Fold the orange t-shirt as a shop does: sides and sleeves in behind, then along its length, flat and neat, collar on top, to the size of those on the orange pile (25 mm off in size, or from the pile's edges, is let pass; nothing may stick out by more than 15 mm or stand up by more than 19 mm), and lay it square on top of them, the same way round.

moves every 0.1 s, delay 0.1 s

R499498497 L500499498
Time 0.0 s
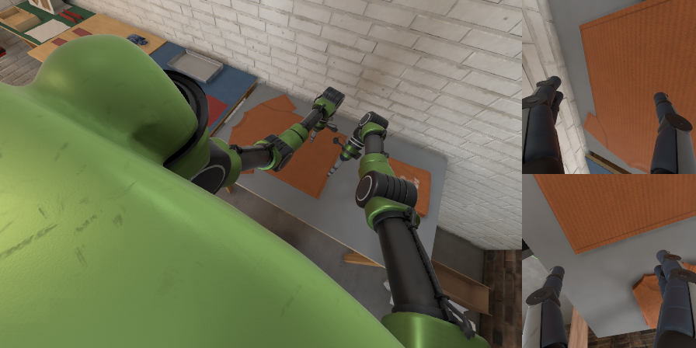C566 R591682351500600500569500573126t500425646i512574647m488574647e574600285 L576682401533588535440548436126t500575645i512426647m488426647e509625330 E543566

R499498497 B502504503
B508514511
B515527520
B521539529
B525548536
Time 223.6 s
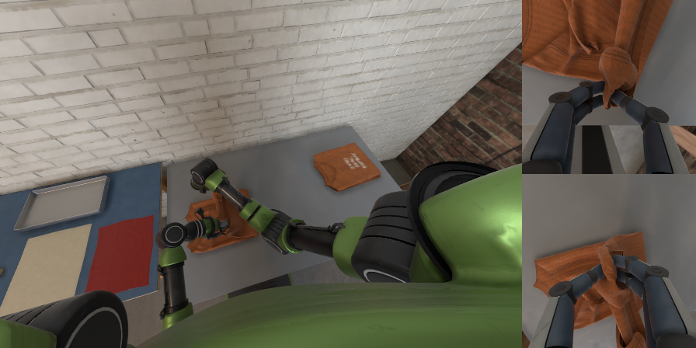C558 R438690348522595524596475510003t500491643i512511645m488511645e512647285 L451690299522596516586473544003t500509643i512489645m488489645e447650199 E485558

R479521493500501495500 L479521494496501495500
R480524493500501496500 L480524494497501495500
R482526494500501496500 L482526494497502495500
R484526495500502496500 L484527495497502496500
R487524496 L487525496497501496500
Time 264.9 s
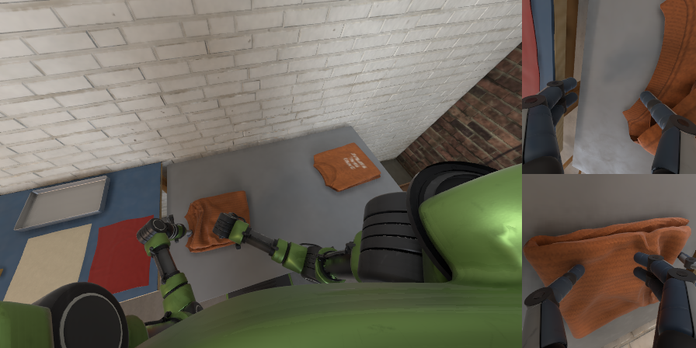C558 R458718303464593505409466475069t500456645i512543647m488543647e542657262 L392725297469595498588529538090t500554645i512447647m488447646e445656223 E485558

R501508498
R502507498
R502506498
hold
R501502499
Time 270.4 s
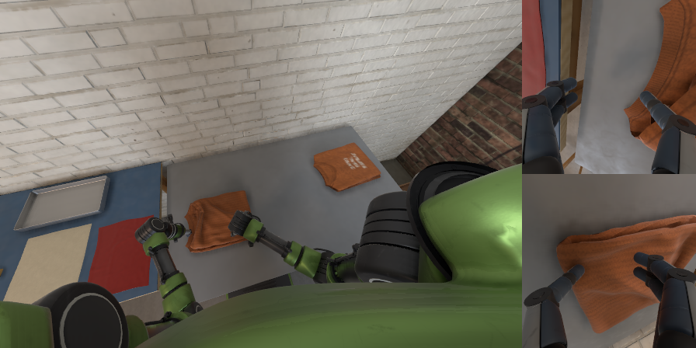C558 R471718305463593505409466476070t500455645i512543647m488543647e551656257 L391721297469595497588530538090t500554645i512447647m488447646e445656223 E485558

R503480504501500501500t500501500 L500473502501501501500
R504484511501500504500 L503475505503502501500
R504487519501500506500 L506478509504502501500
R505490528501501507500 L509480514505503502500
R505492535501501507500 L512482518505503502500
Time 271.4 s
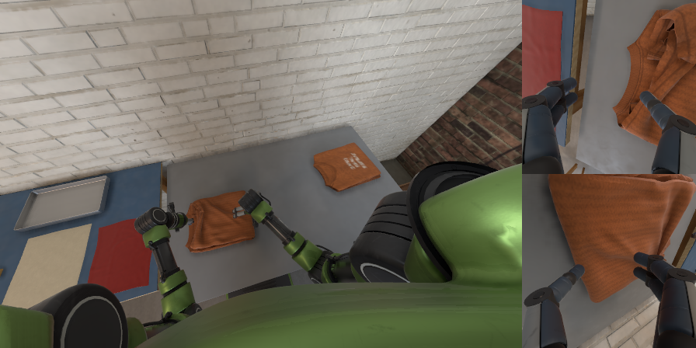C558 R473709326450587506415453477070t500456645i512543647m488543647e548657257 L397706308466594508589529536090t500554645i512447647m488447646e444656222 E485558

R502498539 L517498524
R501499537 L517499524
R501500537 L518500524
R500501537 L519501525
R500502537 L520502525
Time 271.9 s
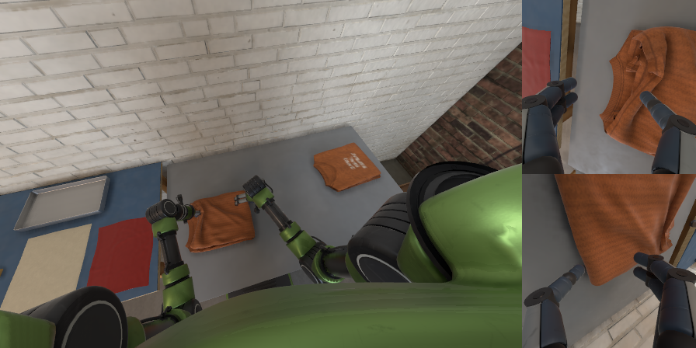C558 R474709341447585507416450477070t500456645i512543647m488543647e542656264 L404706317465593511589529535090t500554645i512447647m488447646e441656225 E485558

R500503535 L519503524
R500503531 L518504522
R500503525 L515503518
R499502518 L511503514
R500501511 L507501508
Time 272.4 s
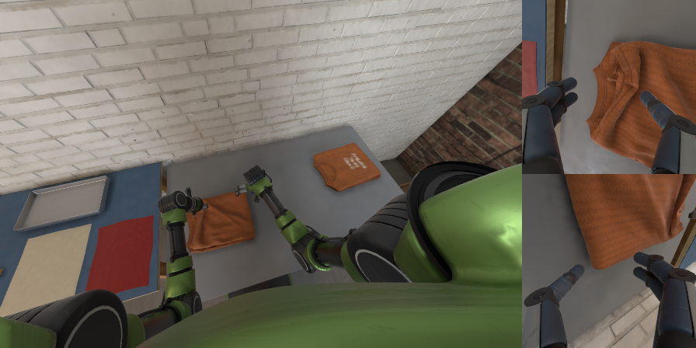C558 R473711353447585507416450477070t500456645i512543647m488543647e536655273 L410707326465593511589529535090t500554645i512447647m488447646e439657231 E485558

R500500505
hold
hold
hold
L499500499
L498501499
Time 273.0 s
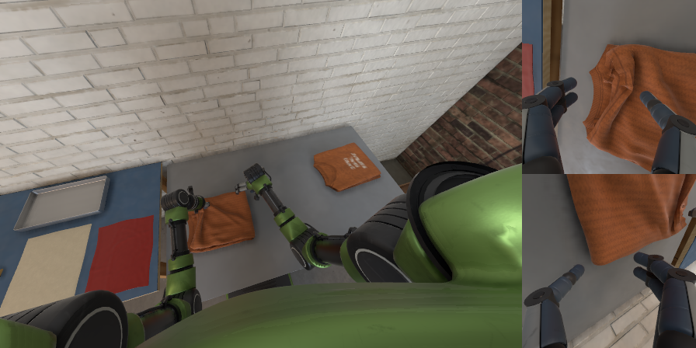C558 R473711356448585508416450477070t500456645i512543647m488543647e535655275 L412708328465593512589529535090t500554645i512447647m488447646e438657232 E485558

L496502499
L494503499
L492504499
L491505499
L490506499
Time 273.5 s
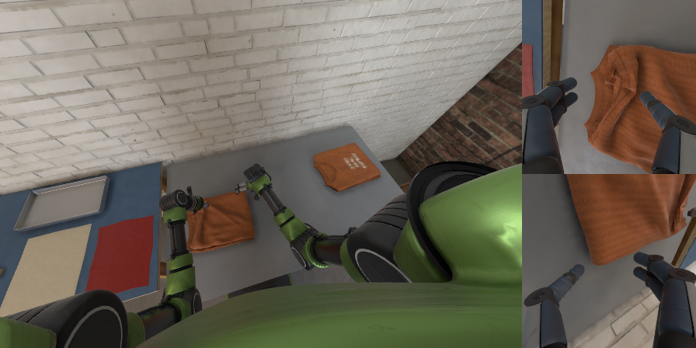C558 R473711356448585508416450477070t500456645i512543647m488543647e535655275 L409709328465593512589529535090t500554645i512447647m488447646e438657232 E485558

L491506499
L491507499501500500500
L492507499
L493508499
L494509499
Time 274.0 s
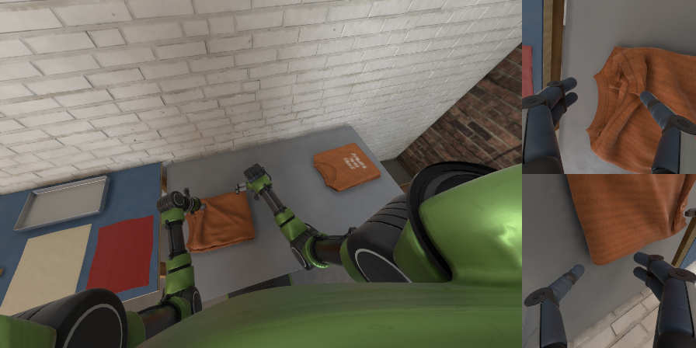C558 R473711356448585508416450477070t500456645i512543647m488543647e535655275 L406712328465593512589529535090t500554645i512447647m488447646e438657233 E485558

L495510499
L495511499
L495511499
L495510498
L494507498
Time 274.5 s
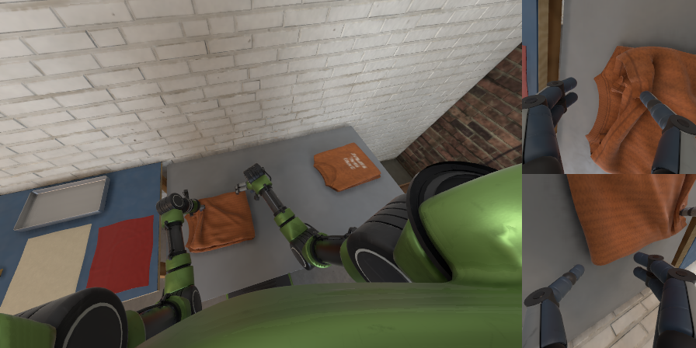C558 R473711356448585508416450477070t500456645i512543647m488543647e535655275 L403716328465593512589529535090t500554645i512447647m488447646e438657234 E485558

L493506498
L492504498
L490503497
L489502497
L489502496
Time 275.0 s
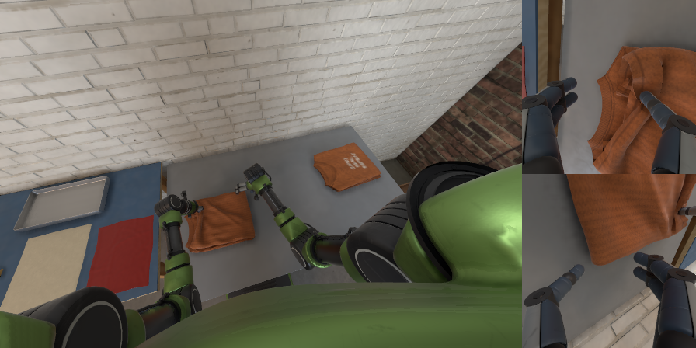C558 R473711356448585508416450477070t500456645i512543647m488543647e535655275 L400718327465593513589529535090t500554645i512447647m488447646e437657234 E485558

L489502497
L489502497
L489502497
L489502497
L490502497
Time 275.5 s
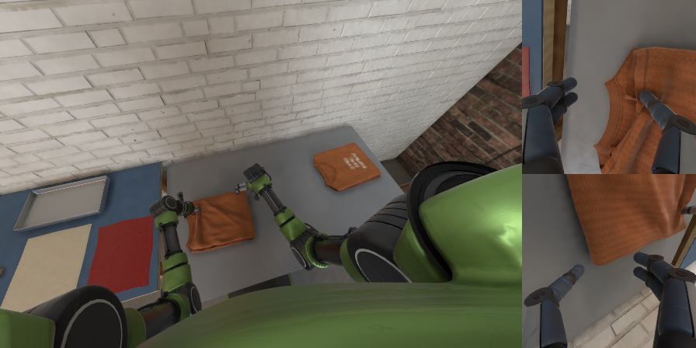C558 R473711356448585508416450477070t500456645i512543647m488543647e535655275 L396720326465593513589528535090t500554645i512447647m488447646e437656235 E485558

L491501497
L493501498
L494501498
hold
hold
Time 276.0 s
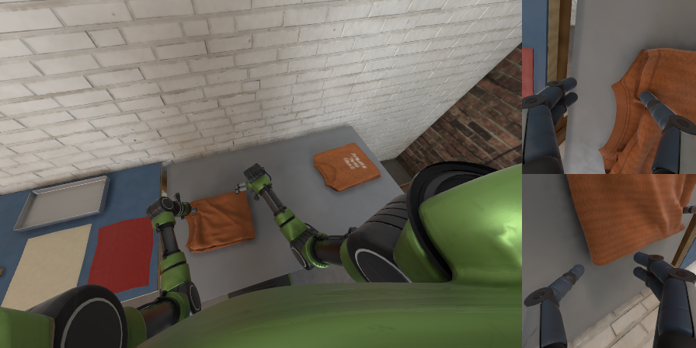C558 R473711356448585508416450477070t500456645i512543647m488543647e535655275 L392720325465593512589529535090t500554645i512447647m488447646e436656236 E485558

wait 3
L501497499
L500494499
L500490498
L500488496
L501487495
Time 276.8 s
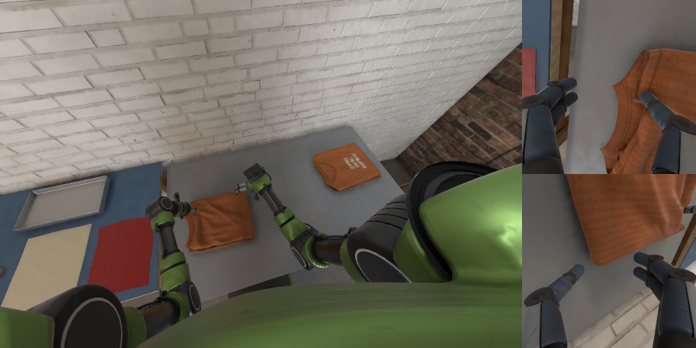C558 R473711356448585508416450477070t500456645i512543647m488543647e535655275 L392719325465593513589529535090t500554645i512447647m488447646e436656236 E485558

L502488494499500500500
L504490492
L505492491498500499500
L507495489497499499500
L509496488497499499500
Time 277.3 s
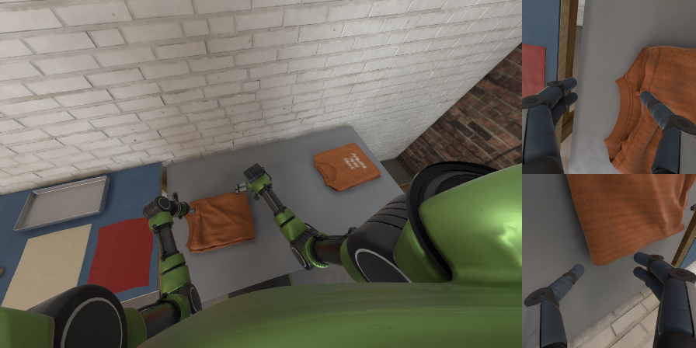C558 R473711356448585508416450477070t500456645i512543647m488543647e535655275 L393715323466593512589529535090t500554645i512447647m488447646e437657234 E485558

L511496487497499499500
L512496486497499499500
L513496485497499500500
L513497484497499500500
L513498484497499500500
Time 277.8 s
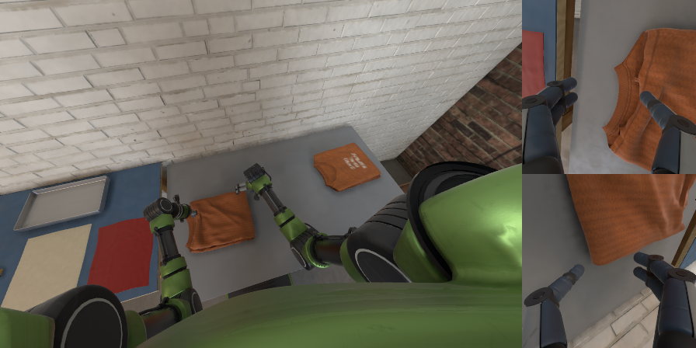C558 R473711356448585508416450477070t500456645i512543647m488543647e535655275 L397714318467594507589529535090t500554645i512447647m488447646e439657231 E485558

L512498484497499499500
L511499484497499499500
L509499485497499499500
L507501485
L505503485
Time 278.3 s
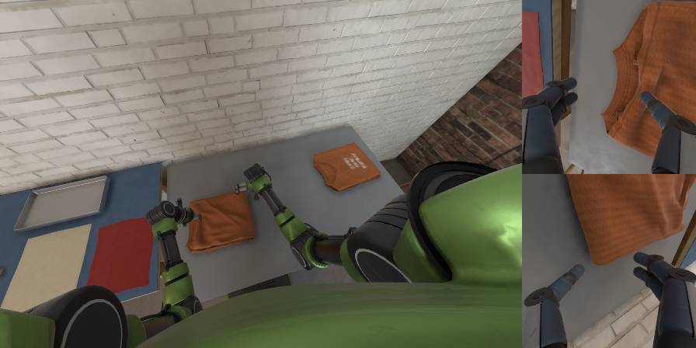C558 R473711356448585508416450477070t500456645i512543647m488543647e535655275 L401713312467594503589530535090t500554645i512447647m488447646e441656226 E485558

L503507485
L501510485
L500513486
L499513488
L496512490
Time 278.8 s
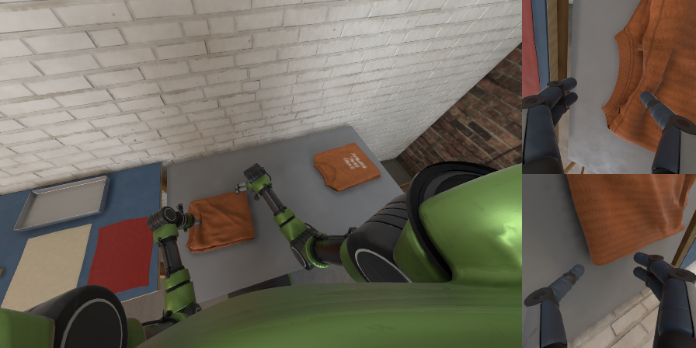C558 R473711356448585508416450477070t500456645i512543647m488543647e535655275 L402716307468595502589530535090t500554645i512447647m488447646e443656222 E485558

L492510492
L489508494
L487506494
L486504495
L487503495
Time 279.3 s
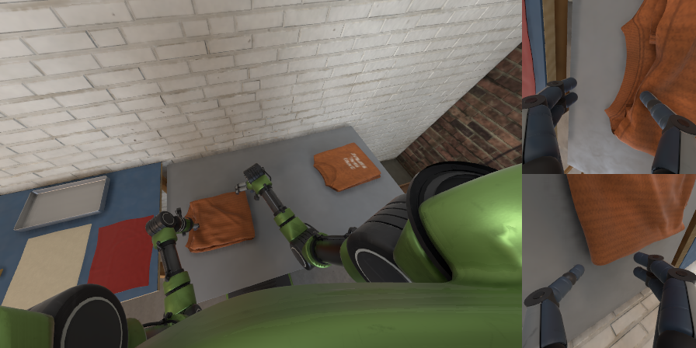C558 R473711356448585508416450477070t500456645i512543647m488543647e535655275 L399720304468595502589530534090t500554645i512447647m488447646e444656222 E485558

L490502496
L493501497
L496501498
L498500498
hold
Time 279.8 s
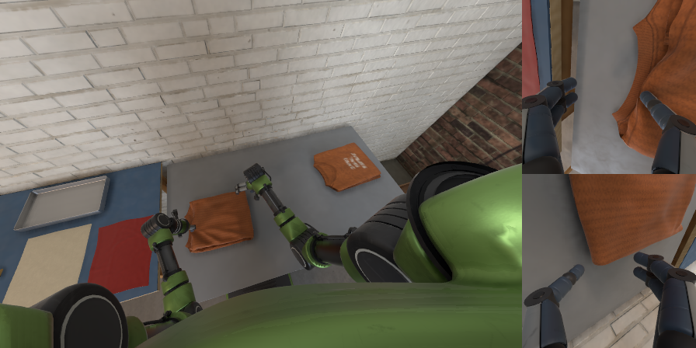C558 R473711356448585508416450477070t500456645i512543647m488543647e535655275 L395721303468595502589530534090t500554645i512447647m488447646e444656223 E485558

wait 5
Lt500500501
hold
R501499500 L500498499t500494500i500505500m500505500
R502498501500501500500 L501492500t500489500i500510500
R502497503499503500500 L501484500i500505500m500505500
R504495506498505500500 L503474500t500496500i500505500m500505500
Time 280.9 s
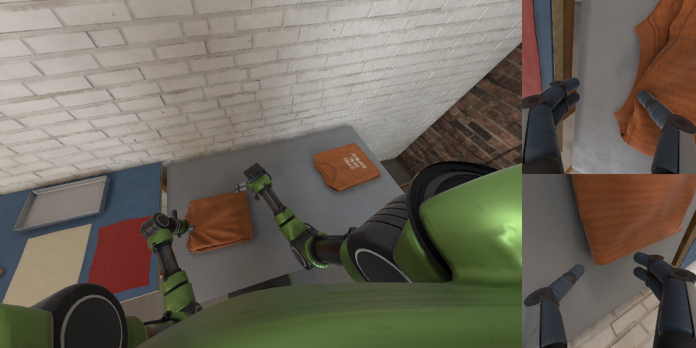C558 R473711356448585508416450477070t500456645i512543647m488543647e535655275 L395720303468595502589530534079t500548646i512453647m488451646e444656223 E485558

R505495509498506501500 L506468500500501500500t500497500i500503500m500505500
R506495512498507501500 L509472501500503501500i500502500m500502500
R506495513497507501500 L512479502500505502500t500499500m500501500
R507496514497508501500 L515487503499508503500t500497500i500503500m500503500
R507497514497508501500 L518492505499511504500t500499500i500501500m500501500
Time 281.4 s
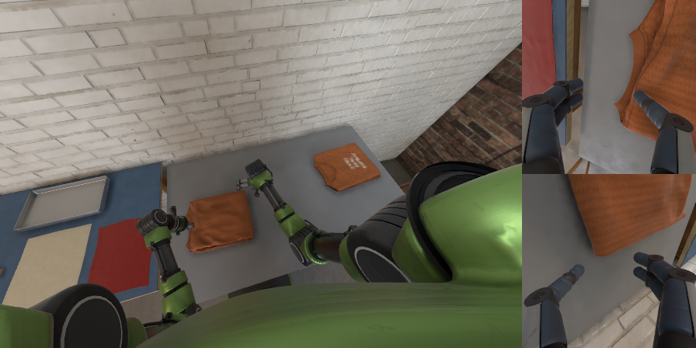C558 R475709360448585509415449486070t500456645i512543647m488543647e534654278 L398710303467594503590531532072t500544646i512456647m488455646e444656222 E485558

R507497514497508501500 L522495507499512505500t500500499m500502500
R507497515497508501500 L525496508499513505500t500501500
R507497514497508500500 L529497510499513505500
R507498514497508500500 L532497511499513505500
R507498514497508500500 L536497513499513504500
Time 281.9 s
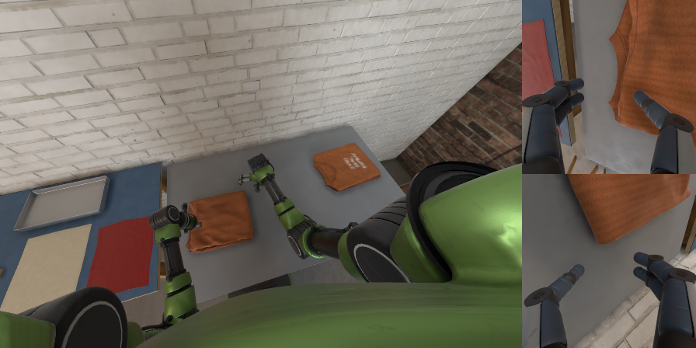C558 R478708366448585511415448498070t500456645i512543647m488543647e533653283 L406709307461592508591537516070t500544646i512457647m488457646e443656219 E485558

R507498514497508501500 L538497514499513504500
R507498513497508501500 L542498516500513504500
R506498513498508501500 L545498518500513505500
R506498513497508501500 L549499519500513505500
R506499513497508501500 L552499521499513505500
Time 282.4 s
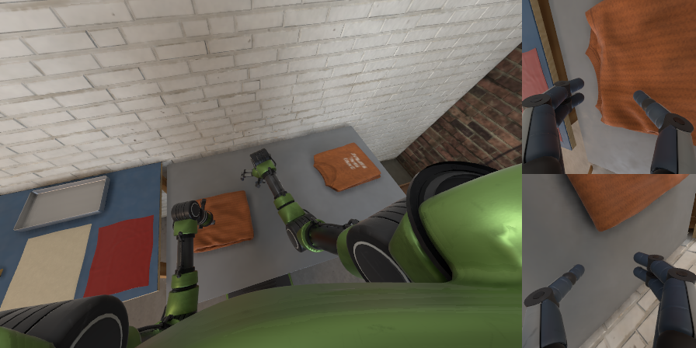C558 R480708372449585514416447509070t500456645i512543647m488543647e532652287 L422708313457589514590544499070t500544646i512457647m488457646e440656219 E485558

R506498514497508501500 L556499522499513504500
R507499513497508500500 L558499524499513504500
R507499513497509500500 L562499525499513504500
R506499512497508501500 L563499526499513504500
R505499510498508501500 L562499525499512504500
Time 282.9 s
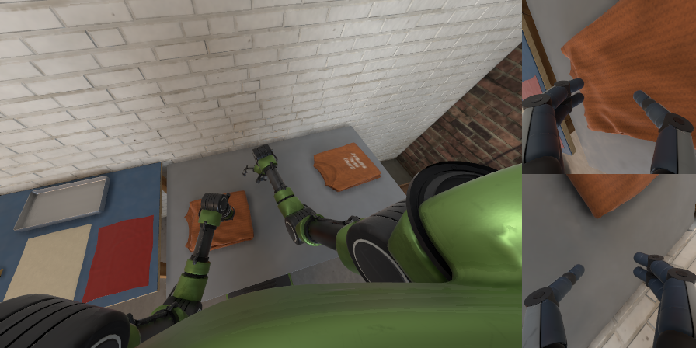C558 R482708377450585516418447521070t500456645i512543647m488543647e531650292 L444708323454586520585550483070t500544646i512457647m488457646e438657228 E485558

R505499509498506501500 L556499522500511503500
R504499507499505500500 L546499518500509502500
R503499505499504500500 L534499513500507501500
L521499508
hold
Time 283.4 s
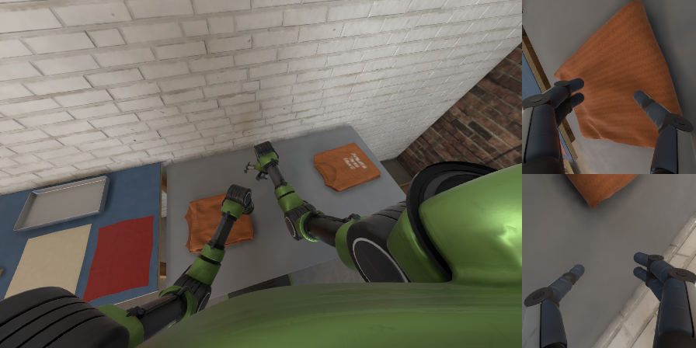C558 R490711378450585518420447529070t500456645i512543647m488543647e536652292 L469711329453584526580553472070t500544646i512457647m488457646e447659239 E485558

hold
L501499499
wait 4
R499499499 L499500499
L498500499
hold
hold
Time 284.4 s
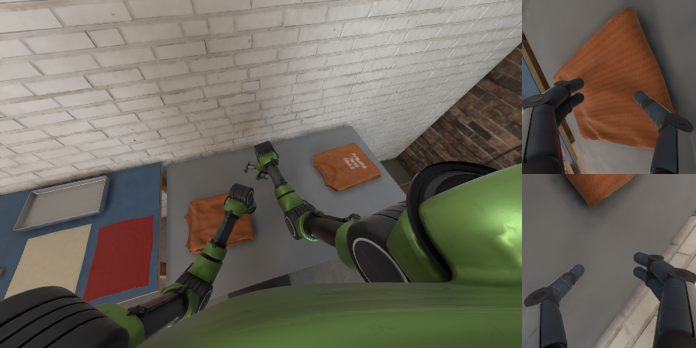C558 R484708381450585518420447529070t500456645i512543647m488543647e530648296 L464708331454585526580553471070t500544646i512457647m488457646e443656242 E485558

L500499499
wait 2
B499499502
B497493509
B493482521
B489471535
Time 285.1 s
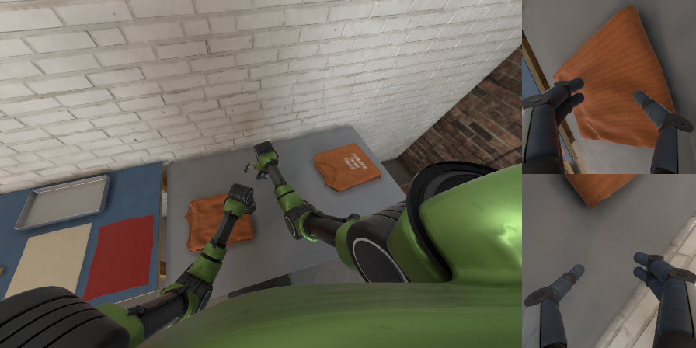C558 R483708381450585518420447528070t500456645i512543647m488543647e531648296 L464708331454585526580553472070t500544646i512457647m488457646e444656242 E485558

B485461548
B482452558
B479445566
B478440573
B478438576
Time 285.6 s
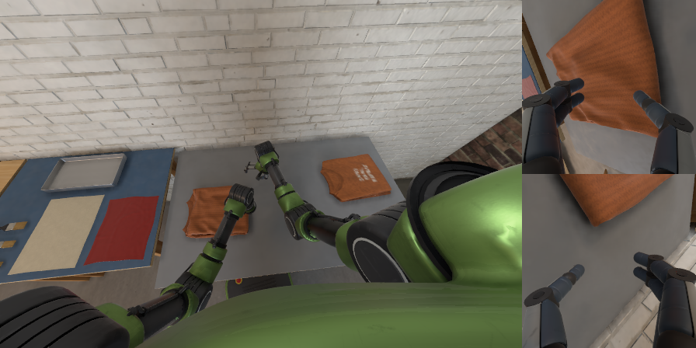C557 R490706381450585517420447527070t500456645i512543647m488543647e538647297 L471706331453585525581553473070t500544646i512457647m488457646e452654241 E485558

B479437576
B479439574
B480443569
B482450562
B484458552
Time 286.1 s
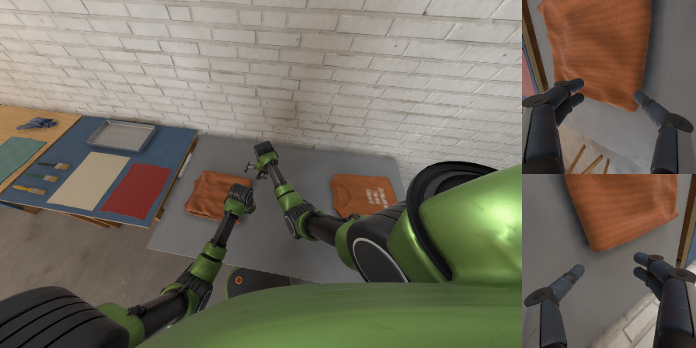C558 R490707378450585517420447527070t500456645i512543647m488543647e537647294 L471707329453585525581553473070t500544646i512457647m488457646e451655239 E485558

B487467541
R497499499 B491478527
B496489514
hold
hold
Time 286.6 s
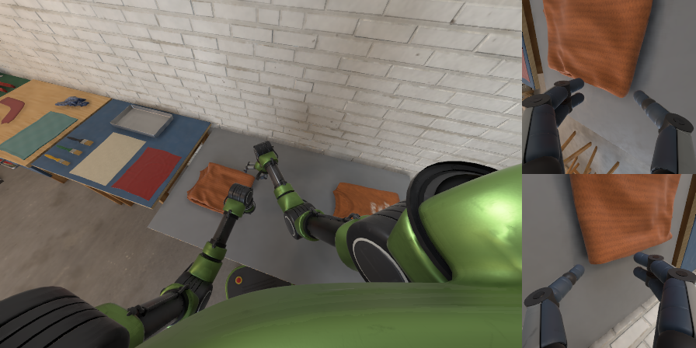C558 R491704379450585518420447529070t500456645i512543647m488543647e537645294 L471704329453585526580553471070t500544646i512457647m488457646e450653240 E485558

hold
hold
hold
hold
hold
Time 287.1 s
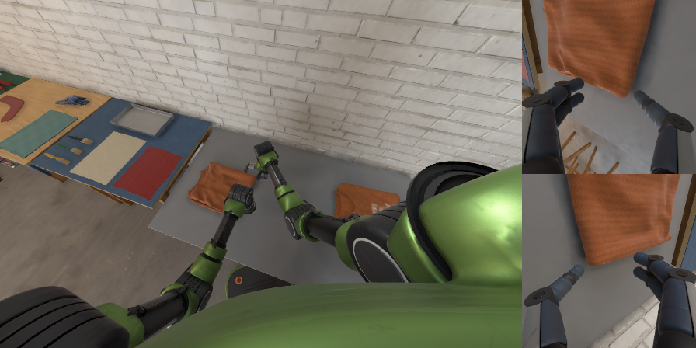C558 R484710377450585519421447530070t500456645i512543647m488543647e530651291 L464710328454585527580553470070t500544646i512457647m488457646e442658239 E485558

hold
hold
hold
hold
hold
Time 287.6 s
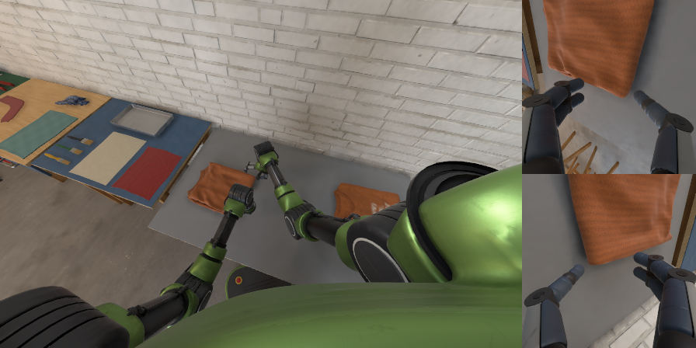C559 R487708377450585518420447529070t500456645i512543647m488543647e534649292 L468708328453585526580553472070t500544646i512457647m488457646e447656238 E485558

R500501499 L500501499
R499503499 L500503499
R498506499 L499507499
R498509499 L499510499
R497512500 L498512499
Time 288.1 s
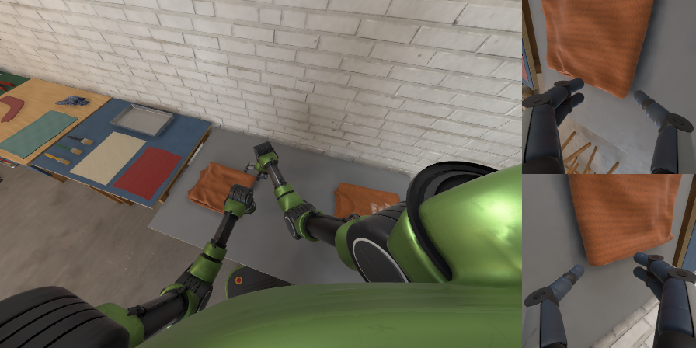C559 R487709377450585518420447529070t500456645i512543647m488543647e534649292 L468709328453585526580553472070t500544646i512457647m488457646e447656238 E485558

R497514500 L498514499
R496514500 L497515499
R496515500 L497516499
R496515500 L497516500
R496516500 L497516500
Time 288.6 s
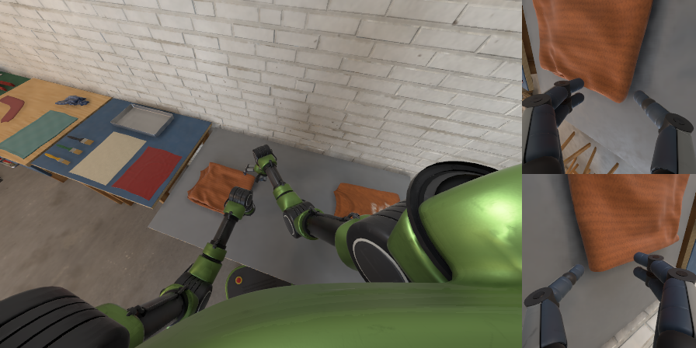C559 R486715377450585518420447529070t500456645i512543647m488543647e533648293 L467715328453585526580553472070t500544646i512457647m488457646e447656238 E485558

R496516500500499500500 L496516500
R496515500 L496515500
R496513500 L495514501
R495511501 L495512501
R495509501 L495509501
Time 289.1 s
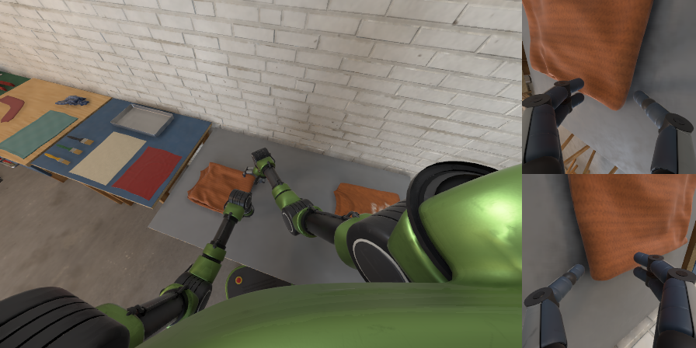C559 R484721378450585517420447528070t500456645i512543647m488543647e532647295 L465721328453585526580553472070t500544646i512457647m488457646e447656238 E485558

R496507501 L496507501
hold
hold
hold
hold
R499500499 L498501499
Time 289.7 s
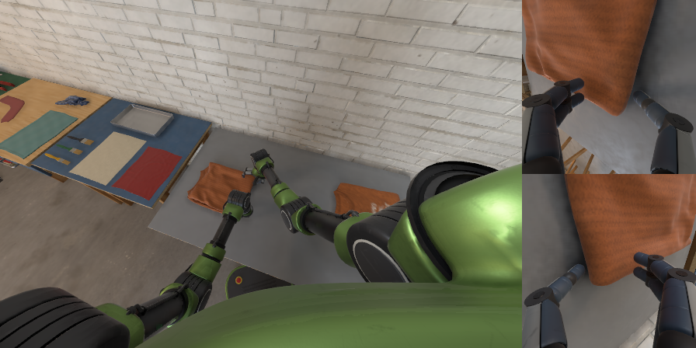C558 R479725378450585518420447529069t500456645i512543647m488543647e526648296 L459725329454585526580553470070t500544646i512457647m488457646e441658239 E485558

R498500499500500499500t500499500 L498501499500500499500
R496501500500500498500 L496502500
R495502501499501497500 L495502500499499498500
R494502501499501496500 L493503501499499497500
R493502501499501496500 L492503501498499496500t500501500
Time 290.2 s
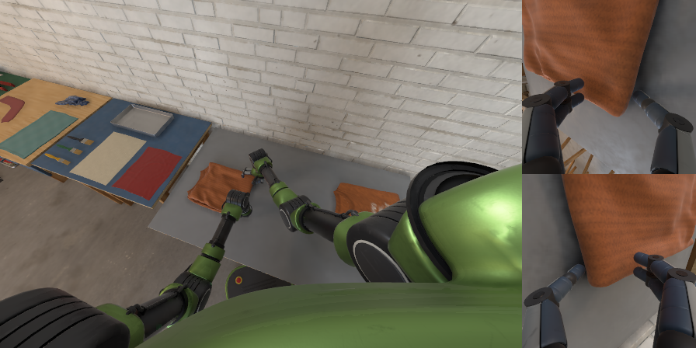C558 R478726379452586518419449530069t500456645i512543647m488543647e525647297 L459726330455586526581551470069t500543646i512457647m488457646e440658239 E485558

R492502501499500497500 L492503501
R492501502499500498500 L491502501499500498500
R492501502 L491502502t500502500
R492501502t500498500 L491501502
R492500502 L491501502
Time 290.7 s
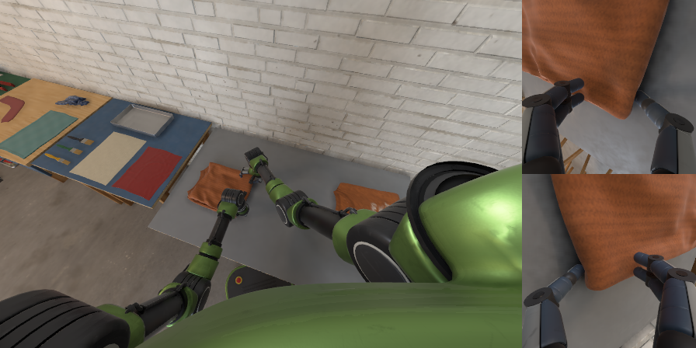C558 R475726380456588516417453531069t500456645i512543647m488543647e522645301 L456726330459588524583547470070t500544645i512457647m488457646e440658240 E485558

R492500502 L492501502
R493499502t500499501 L492500501
R493498502 L493498501
R493496502t500500501 L493497501
R494495501 L493495501
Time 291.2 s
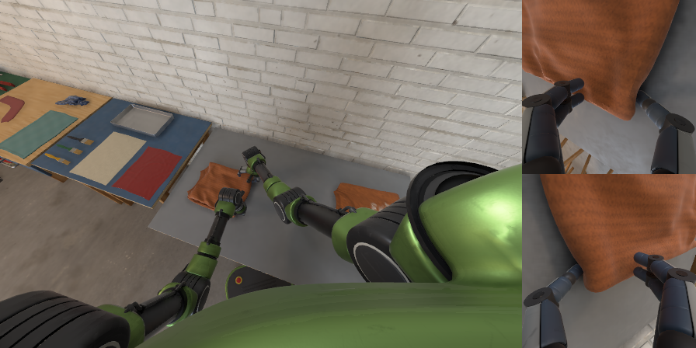C558 R473726381456588516417453531071t500455646i512543647m488543647e520643303 L453726331459588524583547470071t500545645i512457647m488457646e440658240 E485558

R495494501t500501500 L494494501
R496493500 L495493501t500499500
R496493500t500502499 L497493500
R497493500 L498493500
R498494500t500501500 L498495500
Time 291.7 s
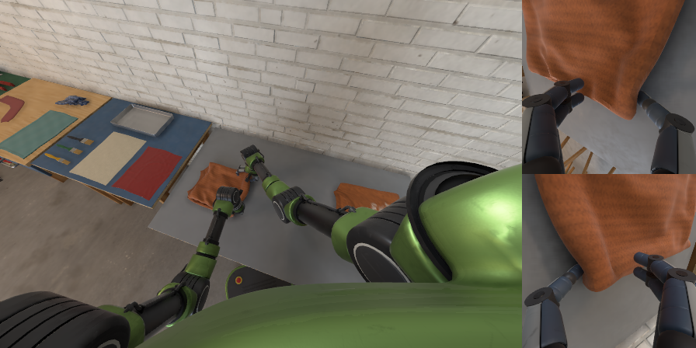C559 R475722381455588516417453529070t500456646i512543647m488543647e524640304 L456722331458588524583547471071t500545645i512457647m488457646e445656239 E485558

L498496500
hold
R500498499
hold
hold
hold
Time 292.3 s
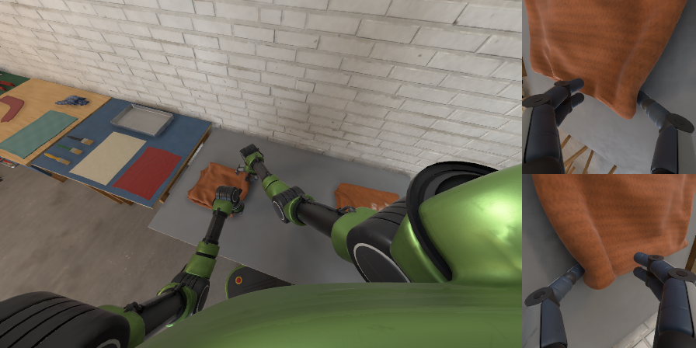C559 R474720381455588516417453529070t500456646i512543647m488543647e524640304 L455721331458588524583547471071t500545645i512457647m488457646e445656239 E485558

R500498499 L500498499
R500496499 L500496500
R500494499 L500493500
R500492499 L500492500
R500492499 L500492501
R500493499 L501493500
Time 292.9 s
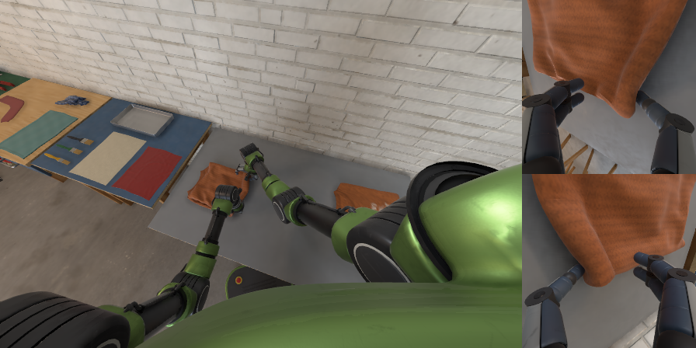C559 R474719381455588516417453529070t500456646i512543647m488543647e524640303 L455719332458588524583547471071t500545645i512457647m488457646e445656239 E485558

R502496499500499500500 L502496500
R504499498 L504498498
R506502497 L505501498
R507503497 L507503497
R507504497 L507505496
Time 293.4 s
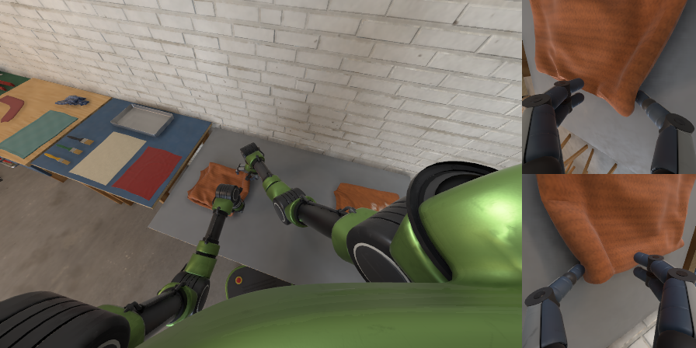C559 R475718381455588515417453529070t500456646i512543647m488543647e525641302 L456718332458588524583547471071t500545645i512457647m488457646e446656239 E485558

R507505497 L507506496
R506506497 L506507497
R505507497 L505508498500500499500
R503508498 L503508498
R502508498 L502508498
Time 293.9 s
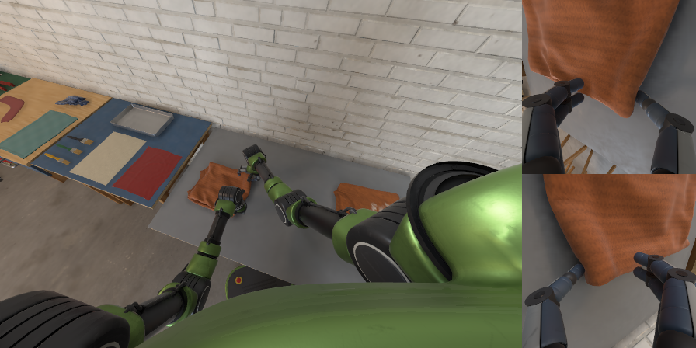C559 R478721380455588515417453529070t500456646i512543647m488543647e526642302 L459721331458588524583547471070t500545645i512457647m488457646e446656239 E485558

R500507499 L500507499
R499506499 L499506499
R499505500 L499505500
L499504500
R499501500 L499502500
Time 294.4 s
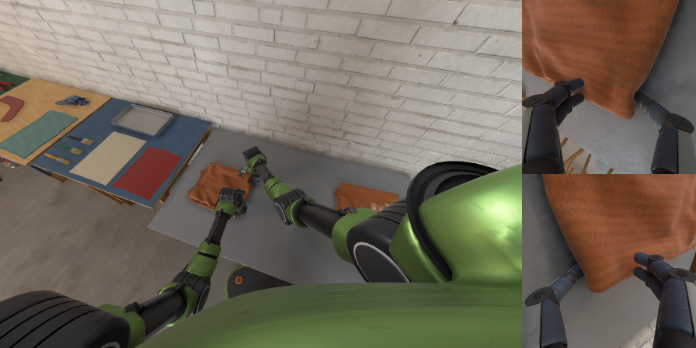C559 R478724380455588515417453529070t500456646i512543647m488543647e526641302 L459723331459588523584547471070t500545645i512457647m488457646e446656239 E485558

hold
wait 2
R501499498500500499500t500505500i500495500m500495500 L501499498t500495500i500505500m500505500
R503498498 L503498498500500499500
R505496497499500498500i500495500m500495500 L505496497499500498500t500495500m500505500
R507495496499501497500i500498500m500498500 L507495496499500497500i500502500m500502500
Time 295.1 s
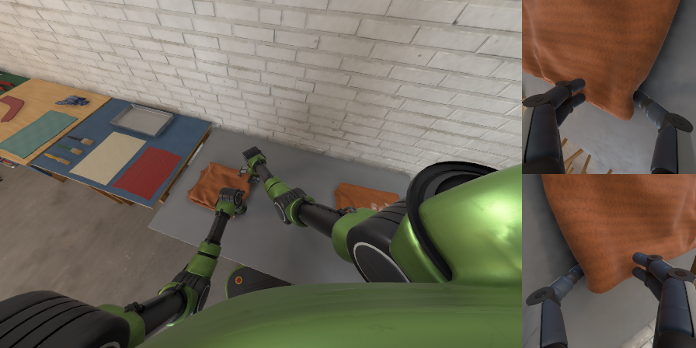C559 R478724380456588515416453529064t500459646i512540647m488540647e525641303 L459724331459588523584547471065t500542645i512460647m488460646e446656239 E485558

R510495495498501495500t500507499i500494500m500494500 L509495495498501496500t500493499i500505499m500506499
R511495494498501495500t500503499i500498500m500498500 L511496494498501495500t500497500i500502500m500502500
R512496494498500494500t500500499i500499500m500499500 L512497494498500495500t500493499i500506499m500506500
R513497494498500494500t500497500i500502500 L513498494498500494500t500502501i500499501m500499501
R513499494497500492500 L513499494498500493500i500499500
